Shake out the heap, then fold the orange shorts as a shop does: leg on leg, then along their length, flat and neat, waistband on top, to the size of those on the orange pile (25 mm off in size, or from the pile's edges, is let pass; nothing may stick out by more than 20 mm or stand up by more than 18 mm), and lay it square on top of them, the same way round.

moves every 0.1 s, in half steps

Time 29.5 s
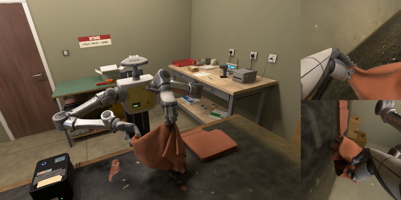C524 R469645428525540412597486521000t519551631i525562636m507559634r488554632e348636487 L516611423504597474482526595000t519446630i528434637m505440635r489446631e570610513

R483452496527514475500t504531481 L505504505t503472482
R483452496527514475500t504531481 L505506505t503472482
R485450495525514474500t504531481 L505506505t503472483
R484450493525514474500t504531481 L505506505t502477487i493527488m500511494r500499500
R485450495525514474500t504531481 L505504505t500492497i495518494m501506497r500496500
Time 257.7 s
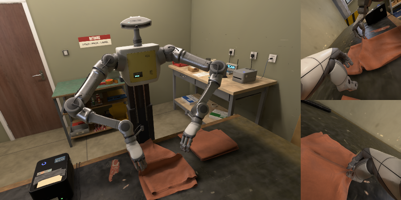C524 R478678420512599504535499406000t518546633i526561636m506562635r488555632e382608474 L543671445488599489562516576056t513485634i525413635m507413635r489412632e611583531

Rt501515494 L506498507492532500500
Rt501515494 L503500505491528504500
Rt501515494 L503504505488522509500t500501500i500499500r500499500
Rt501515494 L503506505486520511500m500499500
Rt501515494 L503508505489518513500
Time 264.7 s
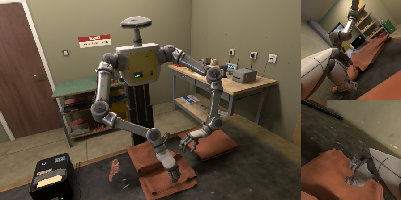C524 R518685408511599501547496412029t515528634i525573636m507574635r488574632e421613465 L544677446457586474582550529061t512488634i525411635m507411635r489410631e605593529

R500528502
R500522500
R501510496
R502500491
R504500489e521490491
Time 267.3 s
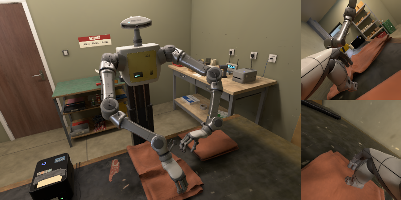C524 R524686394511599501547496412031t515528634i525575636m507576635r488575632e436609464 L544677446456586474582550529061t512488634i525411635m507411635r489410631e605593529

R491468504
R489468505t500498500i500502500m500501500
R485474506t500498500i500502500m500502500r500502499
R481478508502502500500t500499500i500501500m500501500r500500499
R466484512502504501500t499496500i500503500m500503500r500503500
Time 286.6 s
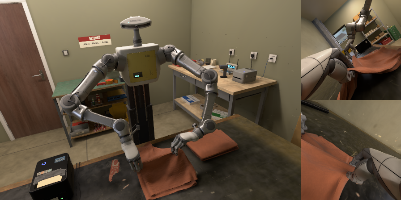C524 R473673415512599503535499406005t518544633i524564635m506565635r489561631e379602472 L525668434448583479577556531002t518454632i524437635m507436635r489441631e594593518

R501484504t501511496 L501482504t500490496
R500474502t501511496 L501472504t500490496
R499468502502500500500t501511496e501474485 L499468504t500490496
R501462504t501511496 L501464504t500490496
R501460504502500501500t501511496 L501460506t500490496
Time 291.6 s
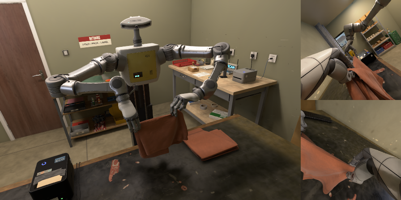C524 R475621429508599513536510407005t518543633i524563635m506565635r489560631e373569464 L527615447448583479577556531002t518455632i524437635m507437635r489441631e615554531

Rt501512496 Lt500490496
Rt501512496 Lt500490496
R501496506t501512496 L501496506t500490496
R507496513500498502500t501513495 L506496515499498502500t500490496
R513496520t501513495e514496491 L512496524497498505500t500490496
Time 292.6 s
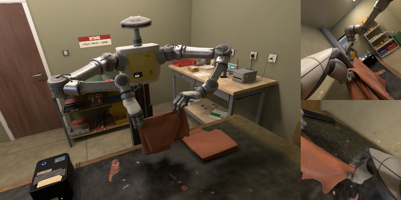C524 R480620435505599513539510408005t518543633i524563635m506565635r489560631e377569462 L531614455445579474572561532002t518455632i524437635m507437635r489441631e622559542

R524496533499496502500t501512496 L520496543496496507500t500490496
R525496535500496502500t501512496 L521498544496496509500t500490496
R527496537501494504500t501512496 L523498546496496509500t500490496
R527496537499494504500t501513495 L523498548496496509500t500490496
R527496539499494502500t501513495 L524496550496496509500t500490496
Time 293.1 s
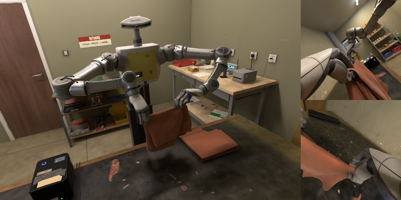C524 R486620443502599513542511410005t517543633i524563635m506565635r489560631e384571458 L536614465441575469567567532002t518455632i524437635m507437635r489441631e627564557

R528496541499494502500t501513495 L524498552494496510500t500490496
R528496541499494504500t501512495 L524498552494494510500t500490496
R528496543499494504500t501512495 L524498552494494510500t500490496
R528496541501496504500t501512495e543500484 L524498552494496510500t500490496
R528496541501494504500t501512495e546502485 L524498552494496510500t500490496
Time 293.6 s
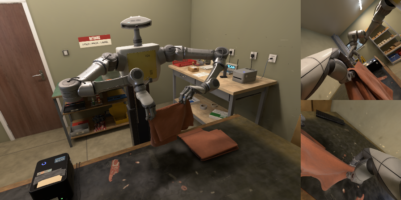C524 R494619454498599512546511412005t518543633i524563635m506565635r489560631e394573455 L543613478436567462559574532002t518455632i524437635m507437635r489441631e631568574

R530496540499494502500t501512495e544502486 L524498552496494509500t500490496
R528496541499494502500t501512495 L522498552496494509500t500490496
R527496539499494504500t501512495 L522496552494496510500t500490496
R526496539501494504500t501512496 L522498550494496510500t500490496
R526496539499494502500t501512496 L522498548496496509500t500490496
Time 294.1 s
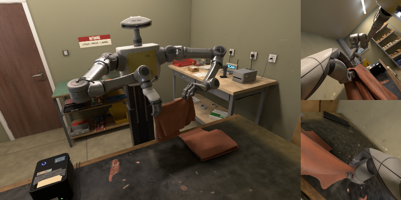C524 R502619464495599511551512415005t517543633i524563635m506565635r489560631e406573451 L550613491433560456551580531002t518455632i524437635m507436635r489441631e631567589

R525496537499496502500t501513495 L521498546496496509500t500490496
R523496536499496502500t501513495 L521496544496496509500t500490496
R522496534501496504500t501513495 L518498543496496507500t500490496
R520496532500494502500t501512495 L516498541496496507500t500490496
R519496530500494502500t501512495 L515498540496496507500t500490496e499482521
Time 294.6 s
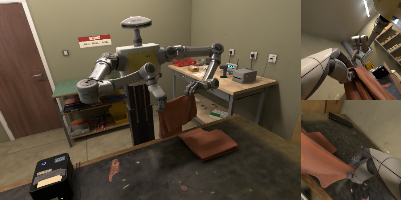C524 R508618472492599510553513416004t517543633i524563635m506565635r489560631e418574450 L555613501431554451545584530002t518455632i524437635m507436635r489441631e631563600

R517496527499496502500t501512495 L514498536496496507500t500490496
R516498525499498502500t501512495 L514496532497498505500t500490496
R514498524499498502500t501512495 L511498530497498505500t500490496
R511498522500496502500t501512495 L510498526497498505500t500490496
R508496517t501512495 L507498521499498504500t500490496
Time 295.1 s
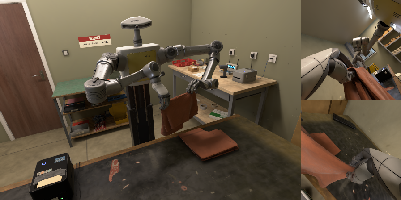C524 R513618479490599509556513418004t518543633i524563635m506565635r489560631e427574450 L560612509430547447538588528002t518455632i524437635m507436635r489441631e630559605

R502496510t501512496 L503498512t500490496
Rt501512496 L497498507t500490496
Rt501512496 Lt500490496
Rt501513495 Lt500490496
Rt501513495 Lt500490496
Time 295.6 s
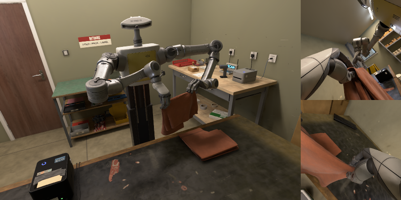C524 R514618480489599509556514419004t517543633i524563635m506565635r489560631e428574450 L560612511429547447538588528002t518455632i524437635m507436635r489441631e630558606

Rt501512495 Lt500490496
Rt501512495 Lt500490496
Rt501512495 Lt500490496
Rt501512495 Lt500490496
Rt501512495 Lt500490496
Rt501512495 Lt500490496
Rt501512496 Lt500490496
Rt501512496 Lt500490496 B498506496
Rt501512496 Lt500490496 B495516490
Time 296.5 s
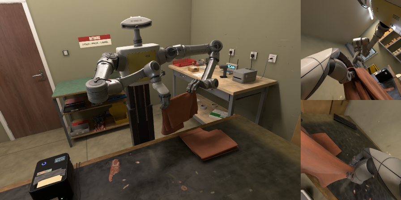C524 R514618480489599509556514419005t517543633i524563635m506565635r489560631e428574450 L560612511429547447538588528002t518455632i524437635m507436635r489441631e630558606

Rt501513495 Lt500490496 B491528483
Rt501513495 Lt500490496 B488539477
Rt501512495 Lt500490496 B486548471
Rt501512495 Lt500490496 B484555467
Rt501512495 Lt500490496 B482560464
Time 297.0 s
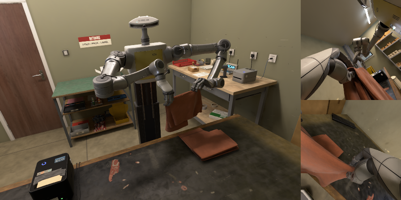C524 R522618489491599510549514414004t518543633i524563635m506565635r489560631e434574467 L571612516425547453540588525002t518455632i524437635m507436635r489441631e649558605

Rt501512495 Lt500490496 B482561463
Rt501512495 Lt500490496 B483561463
Rt501512495 Lt500490496 B484557465
Rt501513495 Lt500490496 B485551469
Rt501513496 Lt500490496 B487542474
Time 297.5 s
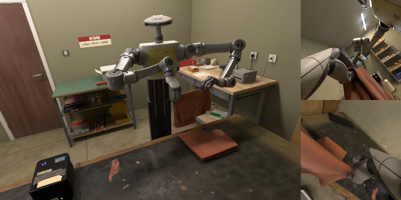C524 R534618501491599511539514409004t518543633i524563635m506565635r489560631e445575491 L586612522420547462542588520002t518455632i524437635m507436635r489441631e675558600

Rt501512496 Lt500490496 B490532481
Rt501512495 Lt500490496 B494521487
Rt501512495 Lt500490496
Rt501512495 Lt500490496
R494500499t501512495 Lt500490496
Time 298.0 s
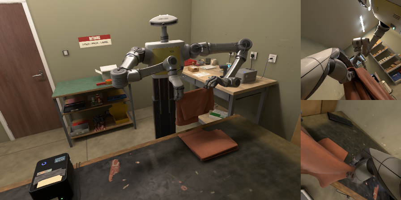C524 R539618505492599512534514407004t518543633i524563635m506565635r489560631e448575498 L592612523418547467543588518002t518455632i524437635m507436635r489441631e683559597

Rt501512495 Lt500490496
Rt501512495 L503498505t500490496
Rt501512495 Lt500490496
Rt501512495 Lt500490496
Rt501512496 Lt500490496
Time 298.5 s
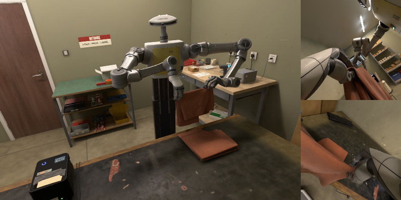C524 R540618505492599512534514407005t518543632i524563635m506565635r489560631e449575498 L592613523418547466543588518002t518455632i524437635m507436635r489441631e683558598

Rt501512496 Lt500490496
Rt501513496 Lt500490496
Rt501513495 Lt500490496
Rt501512495 Lt500490496
Rt501512495 Lt500490496
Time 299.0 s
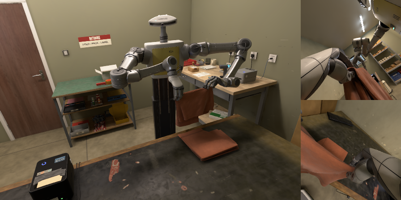C524 R539618505492599512534514407004t518544633i524563635m506565635r489560631e449575498 L592612523418547467543588518002t518455632i524437635m507436635r489441631e683558598

Rt501512495 Lt500490496
Rt501512495 Lt500490496
Rt501512495 Lt500490496
Rt501512495 Lt500490496
Rt501512495 Lt500490496
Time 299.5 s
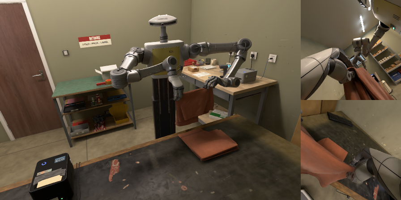C524 R539618505492599512534514407004t518543633i524563635m506565635r489560631e449575498 L592612523418547467543588518002t518455632i524437635m507436635r489441631e683558598

Rt501512495 Lt500490496
Rt501512496 Lt500490496
Rt501512496 Lt500490496
Rt501513496 Lt500490496
Rt501513495 Lt500490496
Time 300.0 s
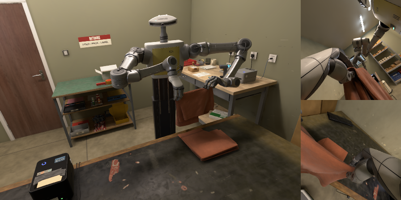C524 R539618505492599512534514407004t517543633i524563635m506565635r489560631e449575498 L592612523418547467543588518002t518455632i524437635m507436635r489441631e683558598

Rt501512495 Lt500490496
Rt501512495 Lt500490496
Rt501512495 Lt500490496
Rt501512495 Lt500490496
R497500503t501512495 L497500503t500490496
R497508503t501512495 L497508503t500490496
R497518503t501512495 L497518503t500490496
R496524501t501512495 L499522502t500490496
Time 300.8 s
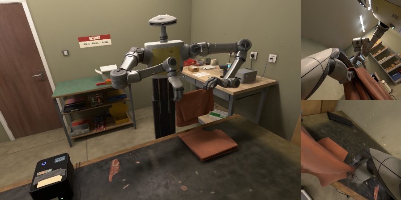C524 R539620505492599512534514407005t518543633i524563635m506565635r489560631e449576498 L592615523418547467543588518002t518455632i524437635m507436635r489441631e683560597

R496526501t501512496 L498524500t500490496
R496528501t501512496 L498526500t500490496
R498530500502500500500t501513495 L498528500t500490496
R498530500t501513495 L498530500t500490496
R496532501t501512495 L498532500t500490496
